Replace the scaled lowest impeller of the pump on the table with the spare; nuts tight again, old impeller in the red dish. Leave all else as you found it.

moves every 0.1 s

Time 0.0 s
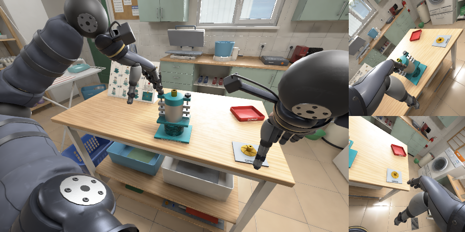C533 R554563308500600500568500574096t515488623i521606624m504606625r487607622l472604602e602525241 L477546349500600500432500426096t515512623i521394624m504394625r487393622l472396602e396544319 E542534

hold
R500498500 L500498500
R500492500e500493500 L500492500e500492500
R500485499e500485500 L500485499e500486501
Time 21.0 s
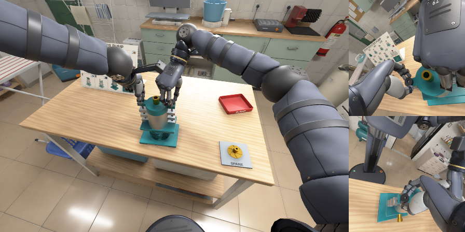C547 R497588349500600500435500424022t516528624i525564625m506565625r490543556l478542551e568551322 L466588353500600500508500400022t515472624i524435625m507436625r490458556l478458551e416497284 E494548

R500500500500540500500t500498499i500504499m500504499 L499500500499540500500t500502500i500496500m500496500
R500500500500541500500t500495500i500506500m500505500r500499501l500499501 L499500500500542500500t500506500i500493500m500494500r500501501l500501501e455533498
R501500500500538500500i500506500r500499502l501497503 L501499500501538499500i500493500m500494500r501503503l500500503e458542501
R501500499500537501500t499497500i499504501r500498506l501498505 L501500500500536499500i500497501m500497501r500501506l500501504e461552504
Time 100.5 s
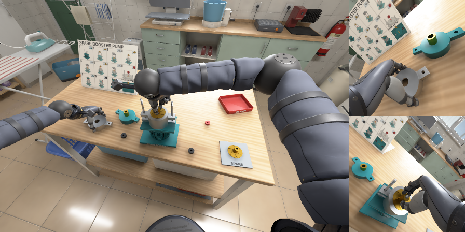C547 R482600351499600500513500599016t515528625i524560627m506560626r490540567l479539560e560544323 L398641367500600500487500401096t516509623i521399626m504395625r487398622l472400605e372567270 E494548

Rt501510497i499495498m500497498r500500498l500500499 Lt500507499i500492498l499493496
Rt502519495i498493497m499495497r500500497l500500497 Lt499500500i500496498
Rt502523492i498490496m499491496 Li500498499l500498499
Rt502521493r500500497l501500497
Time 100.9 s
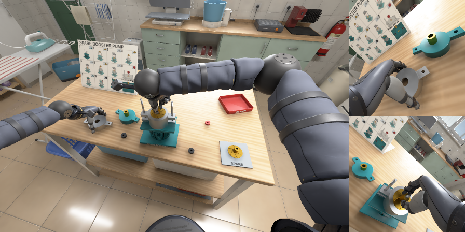C547 R482600351500600500513500599013t515532624i524560626m506560625r490540564l479539557e560545323 L398641367500600500487500401096t515512623i521394624m504394625r487394622l472396603e373567270 E494548

Ri498488496r500500497l501501497
R500498500r500500497 L500498501
R500491500r500500497l500500498e500491499 L500492500
R500482500r500500497l500500498 L501484500
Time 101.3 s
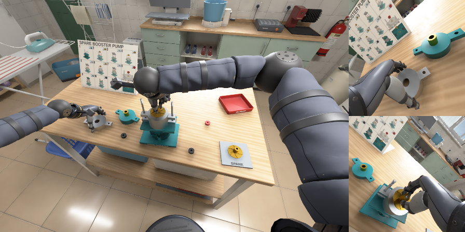C547 R482598351500600500513500599013t515532624i524560626m506560625r490540560l479539554e560543322 L398639367500600500487500401096t515512623i521394624m504394625r487394622l472395602e372567270 E494548

R501471499 L505476499
R501464500m500491496r500501497l500501498 L513471497
R500461500 L525467495
R502462499 L535467493
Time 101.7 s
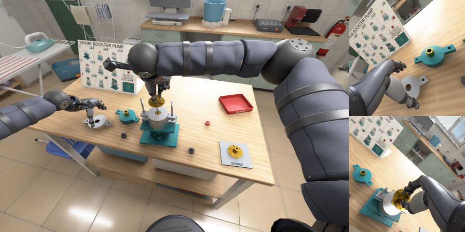C547 R482585351499600500513500599013t515532624i524560626m506560625r490541557l479540552e560536322 L404628366500600500487500401096t515512623i521394624m504394625r487394622l472395602e371563269 E494548

R510466499500497500500r499501499l500501499e511482495 L541469492e502488506
R520472500500494500500e524485494 L544470492e504488510
R535480499500491500500e540493492 L546471492e506490512
R548488499500489500500r500502499l500501499e554501488 L547472492e509491515
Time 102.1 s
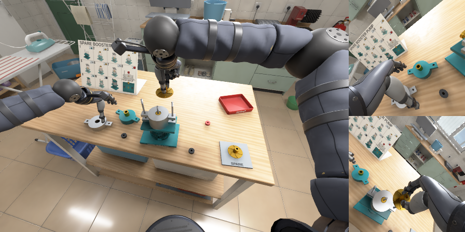C547 R493573351500600500502500600013t515532624i524560626m506560625r490541557l478541551e571531319 L425614362500600500488500401096t515512623i521394624m504394625r487394622l472395602e373558272 E494548

R552502499500488500500e559509485 L547473491e510491518
R550515499500488500500e557517482 L547474491e513491519
R544529499500488500500e552522480 L546475491e515490522
R537538499500489500500 L546476491e518489523
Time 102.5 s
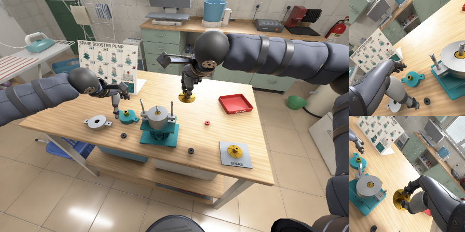C547 R513581350500600500484500599013t515532624i524560626m506560625r490543556l478542551e595537311 L445602358500600500488500401096t515512623i521394624m504394625r487394622l472395602e378554281 E494548

R530544499499489500500 L547476492e521488524
R524548500499488500500 L547476491e523489524
R518551500500488500500 L547476491e526486524
R514552499501489500500 L547476491
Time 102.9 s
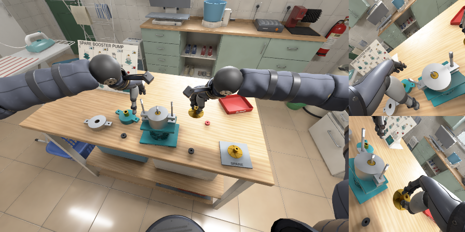C547 R523603350500600500467500594013t515532624i524560626m506560625r490543556l478542551e608549303 L466592354500600500488500401096t515512623i521394624m504394625r487394622l472395602e388549291 E494548

R510552499500489500500 L544478491
R508552500500489500500 L540480492
R505551500500489500500 L531485494
R503546500500490500500e503517496 L520491496
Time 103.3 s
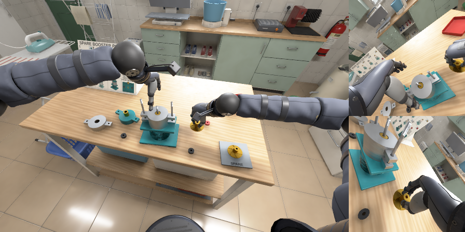C547 R526626350500600499452501588013t515532624i524560626m506560625r490543556l478542551e612560300 L481584351500600500487500401096t515512623i521394624m504394625r487394622l472395602e400544299 E494548

R501535500501493500500e500510499 L509495498
R499523500501495501500e500508499 L502498499500501499500
R499511499 L499499500
R500502499500499500500
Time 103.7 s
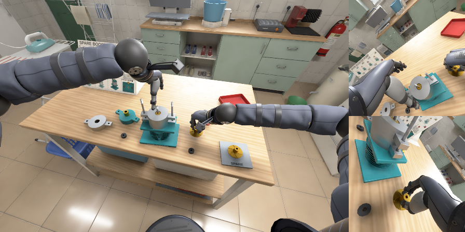C547 R526634350500600500446500584013t515532624i524560626m506560625r490543556l478542551e612564299 L483583351500600500487500401096t515512623i521394624m504394625r487394622l472395602e403543300 E494548

hold
R500499500
hold
hold
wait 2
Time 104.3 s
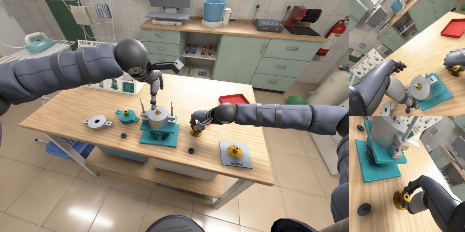C547 R526634350500600500446500584013t515532624i524560626m506560625r490543556l478542551e612563299 L483583351500600500487500401096t515512623i521394624m504394625r487394622l472395602e402543300 E494548

hold
hold
L499501500
hold
L500500499
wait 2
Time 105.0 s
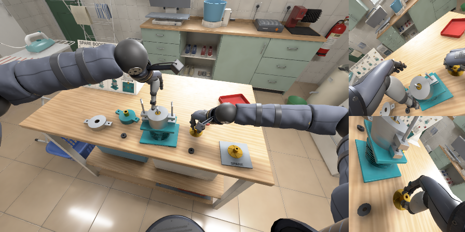C547 R526634350500600500446500584013t515532624i524560626m506560625r490543556l478542551e612563299 L483583351500600500487500401096t515512623i521394624m504394625r487394622l472395602e402543300 E494548

hold
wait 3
R500507500 L500507500
R500514500 L500517500
R500516500 L499529499e498511500
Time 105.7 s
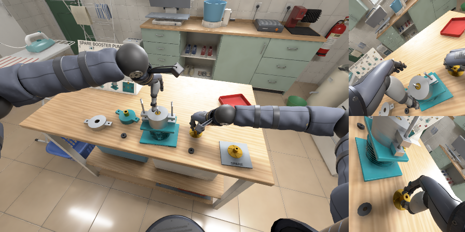C547 R526637350500600500446500584013t515532624i524560626m506560625r490543556l478542551e611565300 L483587351500600500487500401096t515512623i521394624m504394625r487394622l472395602e402545301 E494548

R500513500t502515495i498490496m500493497 L499537499
R500507499t501505499i499497499m500498499 L500539499
Rt500499500i500501500m500501500 L500537499t500490502i500508502m500504500r501503500l500503502
R500501499500499500500t500498500i500503500m500502500 L500529500t500489502i500510502m500505500r501504500
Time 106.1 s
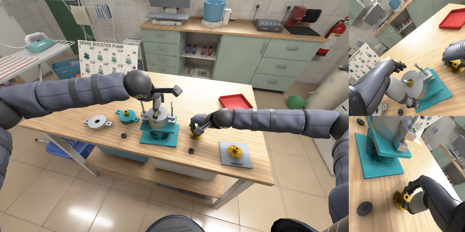C547 R526641350500600500446500584015t515530624i524561626m506561625r490543556l478542551e611567300 L483603351500600500487500401096t515511623i521395624m504395625r487395622l472396602e402553301 E494548

Rt500497500i500503500m500503500 L500520500i500509501m500505500r500504500l500503502
Rt500496500i500504500m500504500 L500510500t500495500i500505500m500505500r500504500l500504502
R500500500t500493500i500509500m500509500r500498504l500498504 Lt500501500i500499500m500505500r500504500
Rt500495500m500507500r500499504l500499503 Lm500505500r500504500l500503502
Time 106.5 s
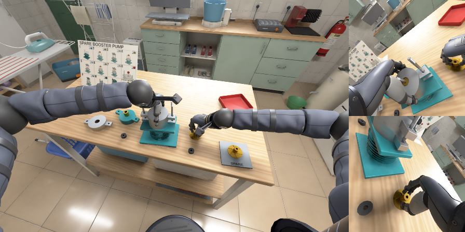C547 R526641350500600500445500584025t515526624i524566626m506566625r490543557l478542551e611567300 L483609351500600500487500401086t515503624i521403625m504401625r488400622l472401605e402556301 E494548

Rr500498507l501498506 Lm500505500r500504500
Ri500501500r500500504l500500503 Lt500491501i500505501m500502500r500506500l500505502
Rr500500504l500500503 Lt500482501i499510501m500503500
Rr500500502l500500502 Lt500476501i499512501m500505500
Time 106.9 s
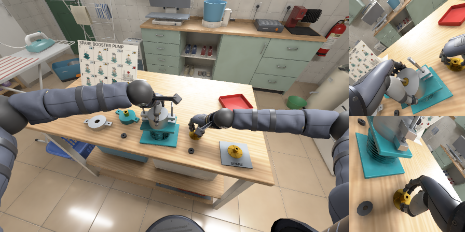C547 R526641350500600500445500584033t515523624i524571626m506570625r490541563l478540557e611567300 L483609351500600500487500401084t515502625i521404626m504403625r488406622l473408608e402556301 E494548

Rr500500502 Li499512501m500506501
Lm500507500r500503500
Rr500499501l501500501
Rr500499501 L500498500t501475500i500514501m501508500
L500491500t501468499i500518501m501510500r500504500
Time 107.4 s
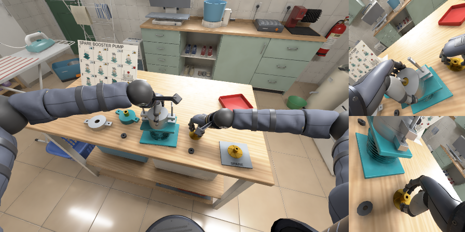C547 R526641350500600500445500584033t515522624i524570626m506570625r490540565l479540559e611567300 L483608351500600500487500401082t515501625i521404626m504403625r487407622l473410609e402556300 E494548

Rr500500501l500499501 L500482500t501467498e501487501
L500472499i499518501r500504500
R500498499 L500464499t501467498r501505500
R500492499 L500460500
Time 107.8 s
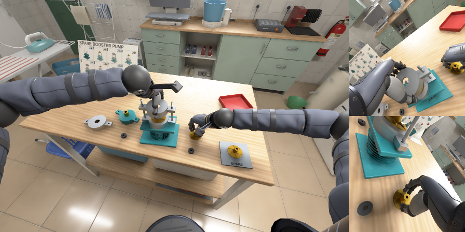C547 R526640350500600500445500584033t515522624i524570626m506570625r490540566l479539560e611567300 L482596351500600500487500401082t516500625i522404626m504403625r487408622l473410609e401550300 E494548

R500484500500501500500 L500461500
R500472500500504500500 L500461500
R500461500500507500500 L500462500e504478499
R498454499500509500500e501480502 L495466500500498500500
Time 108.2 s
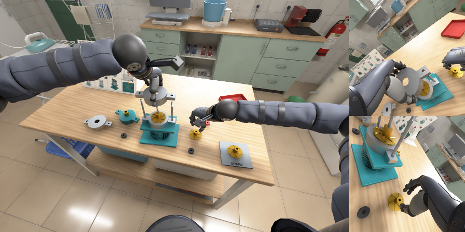C547 R526627350499600500452500588033t515522624i524570626m506570625r490540566l479539560e612562299 L482579351500600500487500401082t516500625i522404626m504403625r487408622l473410609e402542300 E494548

R496450499500511500500e497478505 L488472502500497500500
R493449500500512499500e494478508 L474482505500495500500
R490450500499512499500e490479511 L461491508500494500500
R487451500499511500500e486479512 L452501510500494500500
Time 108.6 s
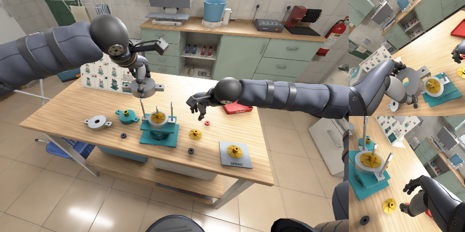C547 R523605350499600500468500595033t515522624i524570626m506570625r490540566l479539560e610554302 L469573354500600500495500400082t516500625i522404626m504403625r487408622l473410609e397538296 E494548

R484452500500511500500e482476514 L449508510500493500500
R479454500500512499500 L449513510500493500500
R474457500500512500500 L450514510500493500500
R466464501500512500500 L450517510500492501500
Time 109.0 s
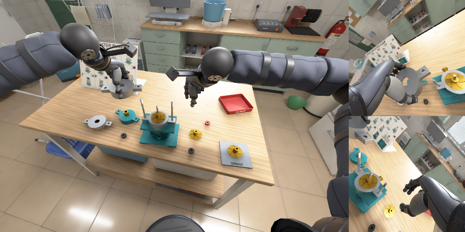C547 R513585350499600500485500599033t515522624i524570626m506570625r490540566l479539560e599543309 L447579358501600500505500400081t516500625i522404626m504403625r487408622l473409609e385543287 E494548

R460471501500512500500 L450518511500492501500
R454482500500511499500e446481521 L451519510500493500500e482509481
R451494500500511499500e443486518 L451520510501493500500t499467498m500511500e484508481
R453503500500511500500e445494514 L452521509500493500500e486509483
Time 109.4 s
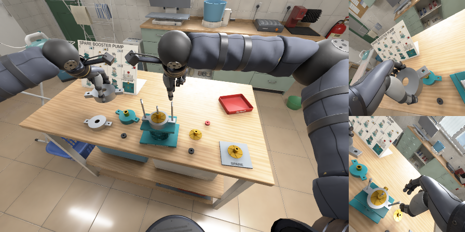C547 R493579351500600500503500600033t515522624i524570626m506570625r490540566l479539560e577535318 L426588363500600500517500401081t515500625i522404626m504403625r487408622l473409609e377547279 E494548

R459509500500510500500e451501510 L452521509500492500500e488510486
R471510500500507500500e464503506 L453522510500492501500e491510487
R482509500500505501500e478503503 L454523510500493501500e493509489
R492505500 L455524509501493500500e493508491
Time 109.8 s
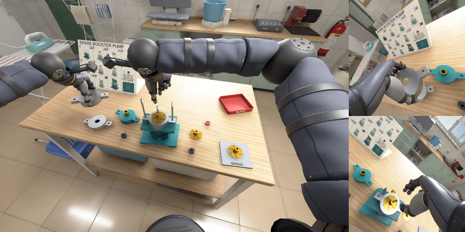C547 R482583351500600499512501599033t515522624i524570626m506570625r490540566l479539560e561536321 L408597367500600499526499403081t515500625i522405626m504403625r487408622l473409609e373552273 E494548

L456524509501493500500
R501499500501500500500 L455525509500492501500
R501499500 L455525510500492501500l500498499
L456527509501493500500
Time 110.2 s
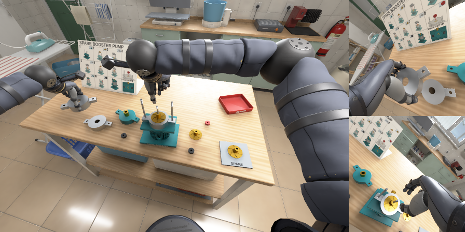C547 R481583351500600500513500599033t515522624i524570626m506570625r490540566l479539560e560536322 L387608371500600499537499407081t515500625i522405626m504403625r487408622l473409609e372556271 E494548

L457529509501493500500
L458530508500492500500
L460531508500493501500
L464532508501493501500e509512512
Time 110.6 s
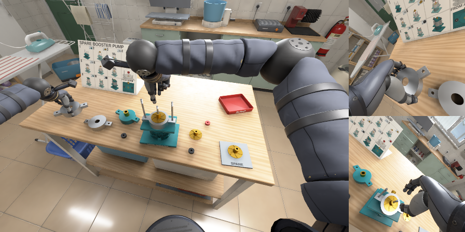C547 R481583351500600500513500599033t515522624i524570626m506570625r490540566l479539560e560536322 L369622375500600499547499412081t515500625i522405626m504403625r487408622l473411609e374562274 E494548

L470532507501493500500e510512512
L480527504501495500500e509511511
L490519502500497501500
L498508501
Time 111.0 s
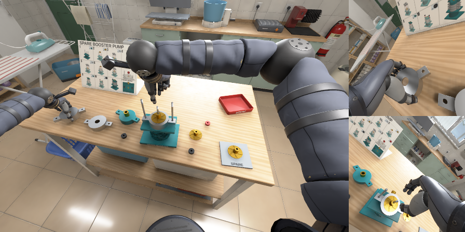C547 R481584351500600500513500599033t515522624i524570626m506570625r490540566l479539560e560536321 L359635377500600499554499416081t515500625i522405626m504403625r487408622l473411609e378567278 E494548

hold
hold
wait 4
L501498500
R501499499 Lt501468498i498519501r502505500
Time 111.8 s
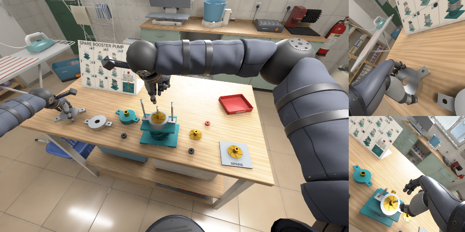C547 R481584351500600500513500599033t515522624i524570626m506570625r490540566l479539560e560536322 L359635377500600499554500416081t515500625i521405626m504403625r487408622l473410609e378567278 E494548

hold
L501499500
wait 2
R501508500 L500506499t500471499i499517501m500509500
R501517500 L500513499t500473500i499515501
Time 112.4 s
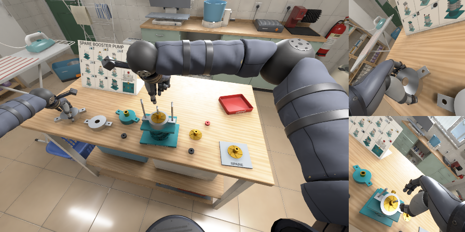C547 R482585351500600500513500599033t515522624i524570626m506570625r490540566l479539560e560537322 L359636377500600499554500416082t515500625i521405626m504403625r488408621l473410609e378568279 E494548

R501528500 L501515500t500475500i499514501m500508500r501504500
R501536500 L501512500t500482501i499511501m500506500r501503500
R501539500 L500507500501499500500t500494500i500503500m500502500r500501500l500499500
R500537499t500504500i500494500m500496500 Lt501500500i500499500m500499500r500499500
